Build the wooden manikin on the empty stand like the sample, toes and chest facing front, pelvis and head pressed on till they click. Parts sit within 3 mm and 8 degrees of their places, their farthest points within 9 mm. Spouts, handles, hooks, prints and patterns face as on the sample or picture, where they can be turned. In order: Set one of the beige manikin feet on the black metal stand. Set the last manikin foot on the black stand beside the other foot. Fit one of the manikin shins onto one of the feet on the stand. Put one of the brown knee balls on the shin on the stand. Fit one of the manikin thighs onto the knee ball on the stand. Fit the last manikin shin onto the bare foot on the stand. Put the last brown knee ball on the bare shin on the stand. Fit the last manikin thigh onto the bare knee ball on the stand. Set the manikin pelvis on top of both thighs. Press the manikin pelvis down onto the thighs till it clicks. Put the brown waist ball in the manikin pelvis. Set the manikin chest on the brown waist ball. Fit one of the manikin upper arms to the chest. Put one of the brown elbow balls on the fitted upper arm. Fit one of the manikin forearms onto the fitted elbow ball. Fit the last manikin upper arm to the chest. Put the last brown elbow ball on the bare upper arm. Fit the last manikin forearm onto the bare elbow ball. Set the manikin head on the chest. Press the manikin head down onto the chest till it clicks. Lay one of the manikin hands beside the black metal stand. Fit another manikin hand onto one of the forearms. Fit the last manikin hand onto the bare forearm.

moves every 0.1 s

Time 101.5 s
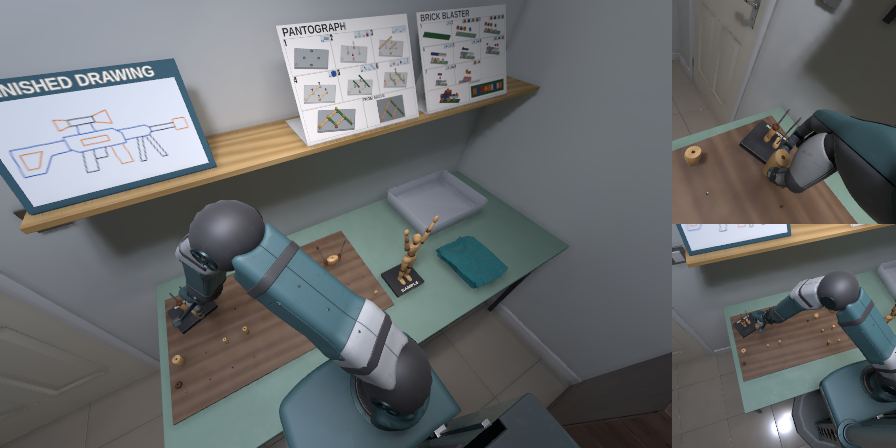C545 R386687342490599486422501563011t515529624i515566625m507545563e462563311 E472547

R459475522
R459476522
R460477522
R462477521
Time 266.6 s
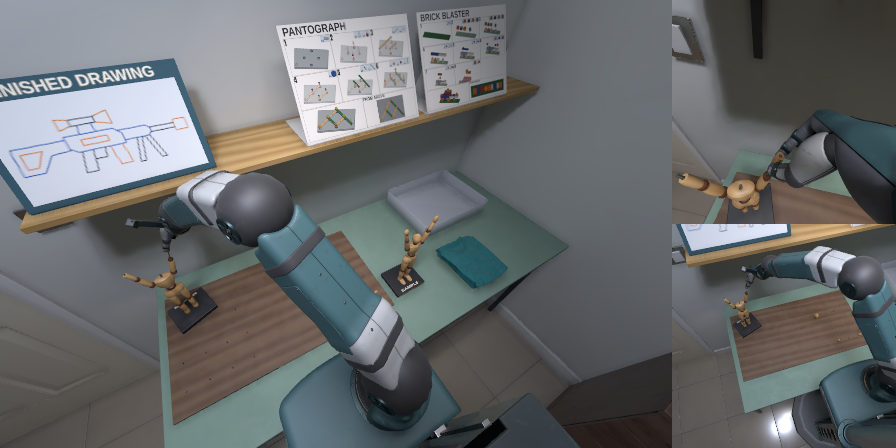C545 R373645371455585474471514595002t517535624i516558626m507545562e472555315 E472547

R497519496
R497516496
R498511498500499500500t500510497
R499506499
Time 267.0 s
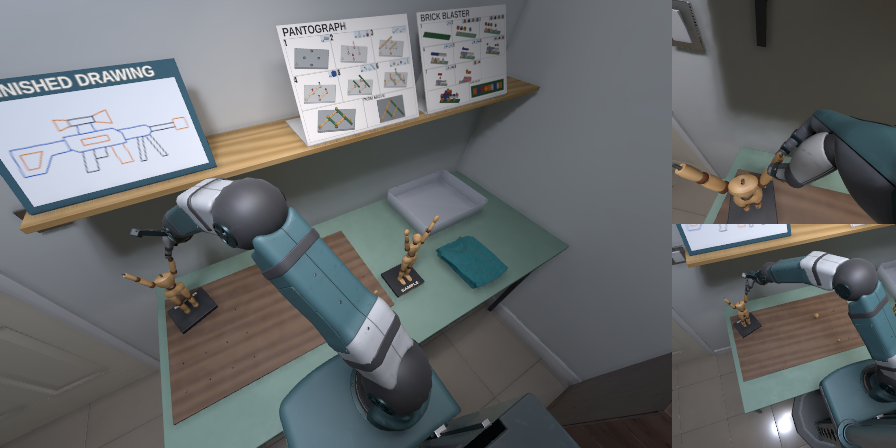C545 R372651370455585473471514595002t517535624i516558626m507545562e470558316 E472547

hold
hold
hold
Rt500505499i500495499
Rt501500500i500499500
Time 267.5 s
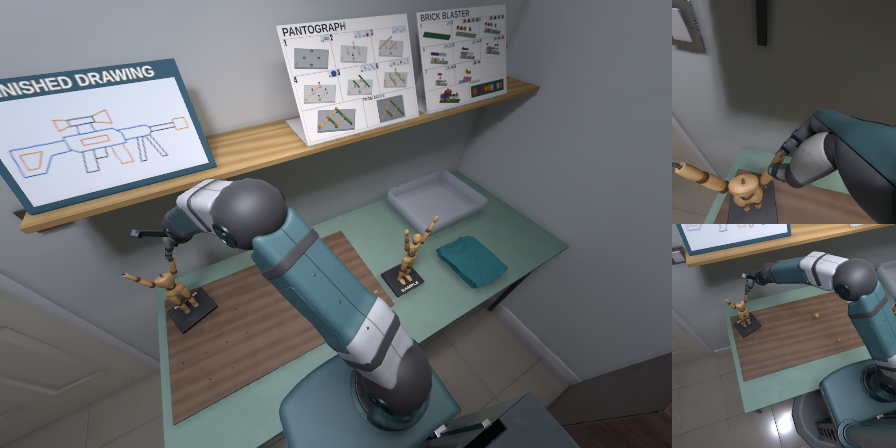C545 R372651370455585473470514595002t516535624i516558626m507545562e469558316 E472547

Rt500498500i500502500
Rt500496500i500504500
Rt500490500i500511500m500500502
Rt499484500i499517499m500499507
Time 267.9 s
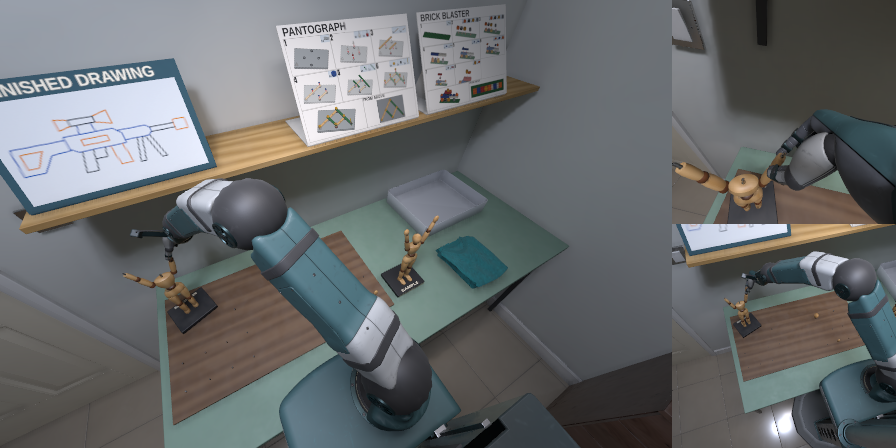C545 R372652370455585473470514595009t516530624i516563626m507545563e469558316 E472547

Rt499488500i499513499m500499505
Ri499506500m499500506
Rm499500506
hold
